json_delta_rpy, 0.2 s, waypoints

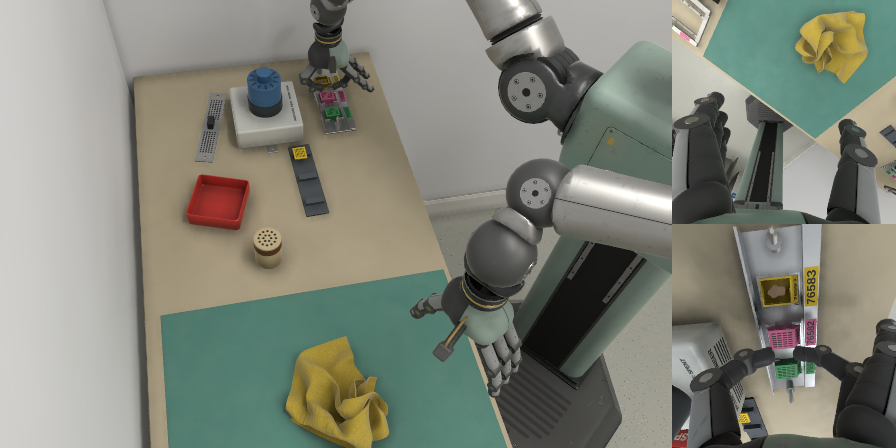R 36 -731 38, -2 2 -100, -81 59 3, 18, tips 0 -19 128, 23 99 132, 0 17 130, -23 99 133. L 478 -82 274, 0 0 -100, 0 -100 0, 126, tips 0 76 145, 23 -74 147, 0 -74 147, -23 -74 147. Base. Camera 909 23 1101, -45 -36 -81, -67 74 4

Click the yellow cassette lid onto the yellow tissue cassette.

{"right": {"position": {"x": 23.7, "y": 48.4, "z": 20.0}, "rotation": {"roll": -0.1, "pitch": -0.2, "yaw": 0.5}, "grip": 0.25, "thumb": {"thumb_x": 0.0, "thumb_y": -6.3, "thumb_z": 1.3}, "index": {"index_x": 0.0, "index_y": 4.0, "index_z": -3.0}, "middle": {"middle_x": 0.0, "middle_y": 7.1, "middle_z": 0.4}, "ring": {"ring_x": 0.0, "ring_y": 2.0, "ring_z": -2.0}}, "left": {"position": {"x": 0.1, "y": 2.8, "z": 0.0}, "rotation": {"roll": -0.2, "pitch": -0.1, "yaw": 0.0}}, "base": {"forward": -0.4, "left": -0.6, "turn_left": 0.0}}
